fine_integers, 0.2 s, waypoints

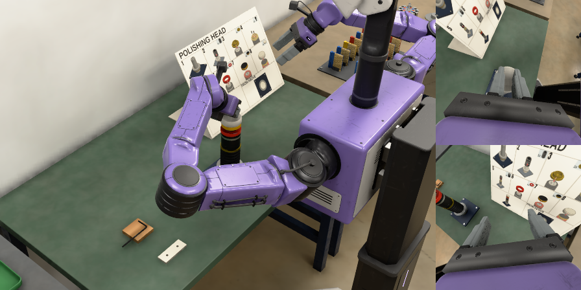R 450 -259 257, 54 45 -71, 64 -77 0, 80. L 392 67 243, 11 -69 -71, -99 -16 0, 20. Base. Camera -400 1154 1215, 47 -61 -63, -79 -62 1
45007,-25857,25674,-25236,-9192,-10438,8032,39221,6691,24307,19210,-16430,7902,1990,0,0,0

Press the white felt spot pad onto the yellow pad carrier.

45079,-25798,25686,-25243,-9188,-10418,8033,39077,7206,26416,19359,-16402,7759,3490,10,-1,-2
